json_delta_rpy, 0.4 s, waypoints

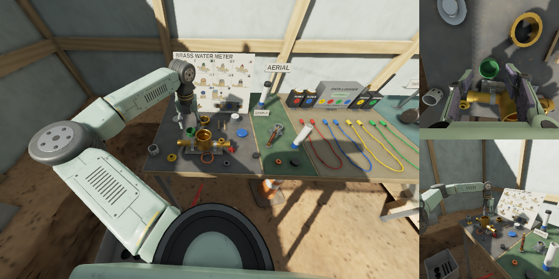R 708 117 65, 0 0 -100, 14 -99 0, 64. Camera 233 3 521, 65 3 -76, 4 -100 0

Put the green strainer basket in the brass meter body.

{"arm": {"position": {"x": -0.6, "y": -0.1, "z": -24.1}}}
